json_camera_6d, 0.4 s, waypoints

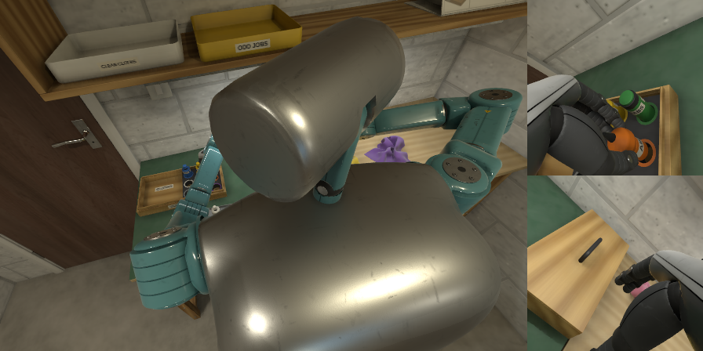R 236 -77 862, 6 66 75, -27 -71 65, 96, tips 15 -12 123, 21 106 124, 4 106 125. L -219 -27 1011, 5 68 74, 78 43 -45, 25, tips 15 -26 124, 21 -66 125, 4 -65 125. Base. Camera 1609, -6 -66 -75
{"right": {"position": [0.236, -0.077, 0.862], "rotation": [-0.962, 0.237, -0.137, -0.268, -0.710, 0.651], "gripper": 0.096, "thumb": [0.015, -0.012, 0.123], "index": [0.021, 0.106, 0.124], "middle": [0.004, 0.106, 0.125]}, "left": {"position": [-0.219, -0.027, 1.011], "rotation": [0.621, -0.597, 0.508, 0.782, 0.433, -0.448], "gripper": 0.025, "thumb": [0.015, -0.026, 0.124], "index": [0.021, -0.066, 0.125], "middle": [0.004, -0.065, 0.125]}, "base": [0.000, 0.000, 0.000]}

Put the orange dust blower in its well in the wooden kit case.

{"right": {"position": [0.236, -0.077, 0.862], "rotation": [-0.962, 0.237, -0.137, -0.268, -0.710, 0.651], "gripper": 0.096, "thumb": [0.015, -0.012, 0.123], "index": [0.021, 0.106, 0.124], "middle": [0.004, 0.106, 0.125]}, "left": {"position": [-0.219, -0.025, 1.012], "rotation": [0.620, -0.601, 0.504, 0.783, 0.437, -0.442], "gripper": 0.010, "thumb": [0.016, -0.039, 0.120], "index": [0.020, -0.058, 0.123], "middle": [0.004, -0.060, 0.124]}, "base": [0.000, 0.000, 0.000]}
